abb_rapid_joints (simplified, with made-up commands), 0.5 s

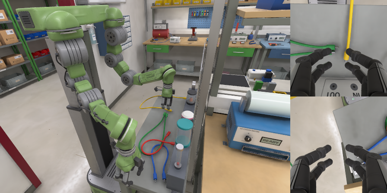R joints 31 -20 82 43 132 132 27, 432 -411 100, 0 0 -100, 29 96 0, 31, tips 18 -23 146, 18 23 146, -18 23 146, -18 -23 147. L joints -7 -17 48 82 121 148 38, 441 150 64, 0 -1 -100, 0 100 -1, 31, tips 18 23 147, 18 -23 146, -18 -23 147, -18 23 146. Torso joints 811. Base. Camera 636 -713 681, -33 79 -52, 93 35 -5
T_ROB_R: MoveAbsJ [31.3,-20.1,81.8,42.7,131.7,132.1,26.9], v10, fine, tool0;
T_ROB_R: g_MoveTo 30.6;
T_ROB_R: Set_thumb [18.4,-23.4,146.5];
T_ROB_R: Set_index [18.4,23.2,146.2];
T_ROB_R: Set_middle [-18.4,23.2,146.2];
T_ROB_R: Set_ring [-18.4,-22.6,146.5];
T_ROB_L: MoveAbsJ [-7.1,-17.4,48.0,82.2,120.7,147.7,37.6], v10, fine, tool0;
T_ROB_L: g_MoveTo 30.8;
T_ROB_L: Set_thumb [18.4,23.3,146.5];
T_ROB_L: Set_index [18.4,-23.5,146.3];
T_ROB_L: Set_middle [-18.4,-23.5,146.5];
T_ROB_L: Set_ring [-18.4,23.3,146.5];
Set_torso [811.2];
Set_base [0.0,0.0,0.0];

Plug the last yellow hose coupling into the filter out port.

T_ROB_R: g_MoveTo 30.4;
T_ROB_R: Set_thumb [18.4,-23.0,146.3];
T_ROB_R: Set_index [18.4,23.5,146.2];
T_ROB_R: Set_middle [-18.4,23.5,146.2];
T_ROB_R: Set_ring [-18.4,-22.8,146.2];
T_ROB_L: MoveAbsJ [-3.1,-18.4,45.8,83.8,122.9,144.3,36.3], v80, fine, tool0;
T_ROB_L: g_MoveTo 31.1;
T_ROB_L: Set_thumb [18.3,23.4,147.3];
T_ROB_L: Set_index [18.4,-23.4,146.4];
T_ROB_L: Set_middle [-18.4,-24.0,146.3];
T_ROB_L: Set_ring [-18.4,22.8,146.3];
Set_base [0.2,0.0,0.0];
